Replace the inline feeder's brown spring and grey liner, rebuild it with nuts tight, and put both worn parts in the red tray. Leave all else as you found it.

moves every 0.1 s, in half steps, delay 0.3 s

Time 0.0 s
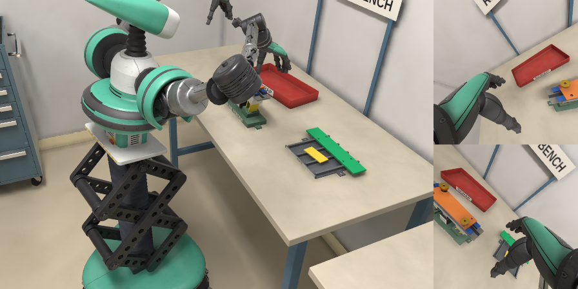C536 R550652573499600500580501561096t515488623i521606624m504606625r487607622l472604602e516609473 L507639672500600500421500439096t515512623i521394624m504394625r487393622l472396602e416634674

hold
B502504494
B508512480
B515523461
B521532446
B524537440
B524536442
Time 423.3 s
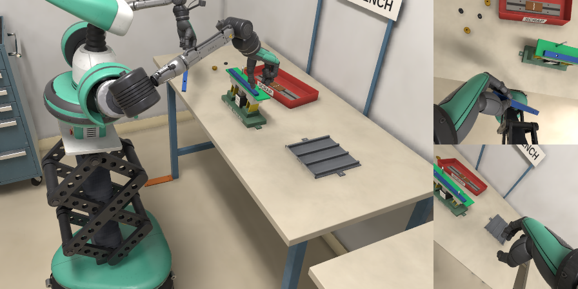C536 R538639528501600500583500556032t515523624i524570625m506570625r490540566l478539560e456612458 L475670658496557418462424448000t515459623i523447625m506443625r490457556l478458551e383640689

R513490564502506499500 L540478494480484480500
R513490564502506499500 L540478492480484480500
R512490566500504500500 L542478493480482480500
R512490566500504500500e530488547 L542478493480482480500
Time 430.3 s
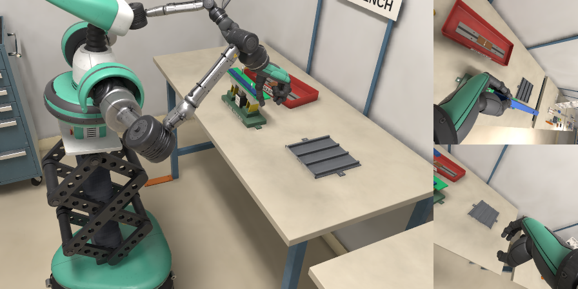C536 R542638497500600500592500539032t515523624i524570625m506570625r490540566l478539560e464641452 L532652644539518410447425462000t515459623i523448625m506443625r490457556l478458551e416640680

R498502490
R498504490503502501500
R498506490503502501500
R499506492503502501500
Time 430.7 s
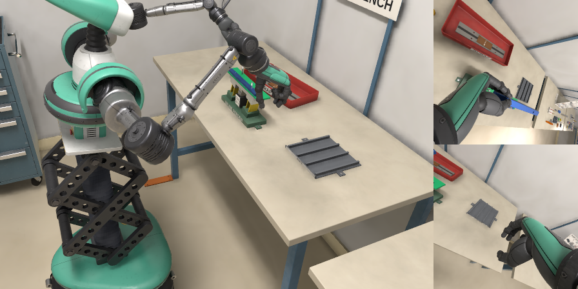C536 R542639495499600501593500536032t515523624i524570625m506570625r490540566l478539560e463642452 L532652644539518410447425462000t515459623i523448625m506443625r490457556l478458551e416640680

R500506494503502501500
R500506496503502501500
R501508497503502501500
R502508499503502501500
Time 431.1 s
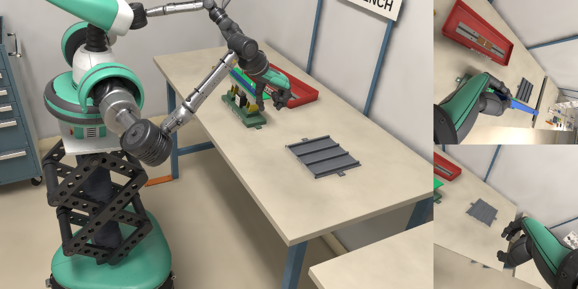C536 R541640493499600503594500535032t515523624i524570625m506570625r490540566l478539560e462643451 L532652644539518410447425462000t515459623i523448625m506443625r490457556l478458551e416640680

R503506501503500501500e499504498
R501506504503500501500e500502500
R503506508503498501500e500500500
R502504510503498501500e500498500
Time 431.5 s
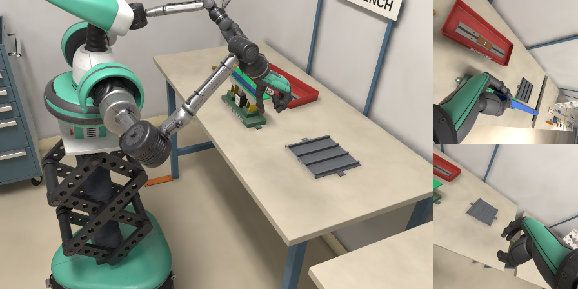C536 R542642493498600505594501534032t515523624i524570625m506570625r490540566l478539560e461644451 L532652644539518410447425462000t515459623i523448625m506443625r490457556l478458551e416640680

R502504512503498501500e503498501
R503502514502498499500e503498501
R503502514e503496503
R504500516500498500500e503494503
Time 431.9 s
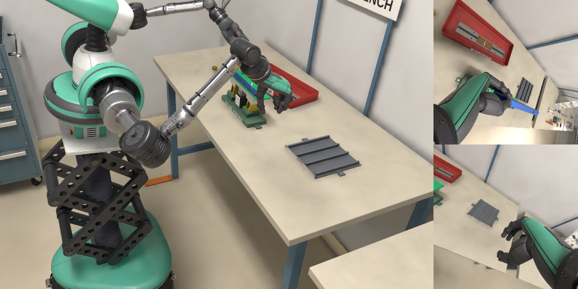C536 R542643494497600506594501534032t515523624i524570625m506570625r490540566l478539560e461644451 L532652644539518410447425462000t515459623i523448625m506443625r490457556l478458551e416640680

R502498516500496500500e506492504
R502496516500496500500e506492504
R502496516e506492504
R504494516499498498500e506490504
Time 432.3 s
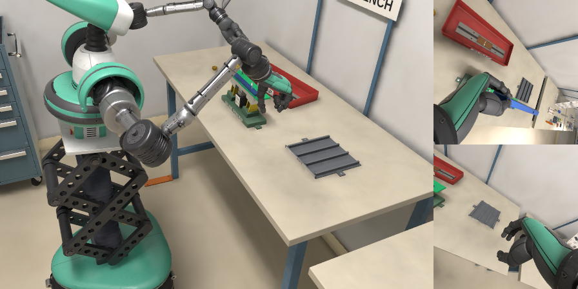C536 R543644497497600507593501536032t515523624i524570625m506570625r490540566l478539560e462643451 L532652644539518410447425462000t515459623i523448625m506443625r490457556l478458551e416640680

R501494515497496499500e506490504
R501492515497496499500
R500492513497498499500e532528518 Le502500499
R502492512497498497500e530528517 Le502500499
